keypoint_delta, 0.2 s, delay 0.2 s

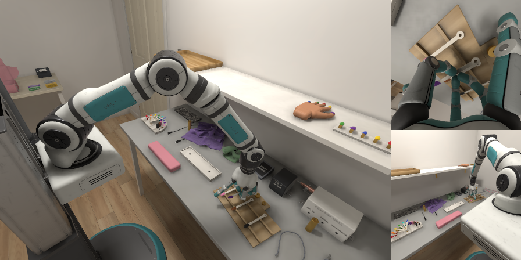R 230 687 517, 0 100 0, 47 0 -88, 6, tips 0 -11 133, 104 -34 136, 7 9 134, -7 9 133, -107 -35 134. Base. Camera 745, 2 57 82, 100 -4 0

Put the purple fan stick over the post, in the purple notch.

R436450555536499499537496515t500502498i500500500m499499499r502498498l500500500 B500500500
